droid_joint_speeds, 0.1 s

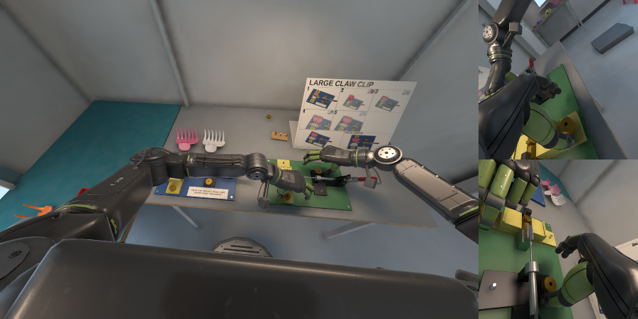R joints 31 64 -49 89 119 -47 -72, 457 -277 49, 11 25 -96, 41 87 28, 75, tips 15 2 125, 24 92 125, 6 91 125, -10 40 66, -22 39 59. L joints 55 12 -89 97 62 -36 -8, 327 -176 48, 0 -26 -96, 0 96 -26, 76, tips 15 -1 124, 24 -92 125, 6 -92 125, -10 -40 66, -22 -39 60. Torso joints 454. Base. Head 5 56. Camera 94 3 611, 55 5 -83, 9 -100 0

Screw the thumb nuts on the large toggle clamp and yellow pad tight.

[0.03, -0.06, -0.07, 0.14, -0.18, 0.13, 0.21, 0.22, 0.000, 0.000, 0.000, 0.000, 0.000, 0.000, 0.000, 0.000, 0.000, 0.000, 0.000, 0.000, 0.000, 0.000, 0.000, 0.05, -0.21, 0.00, -0.28, 0.15, 0.02, -0.13, 0.21, 0.000, 0.000, 0.000, 0.000, 0.000, 0.000, 0.000, 0.000, 0.000, 0.000, 0.000, 0.000, 0.000, 0.000, 0.000, 0.000, 0.000, 0.000, 0.00, 0.00, 0.00]
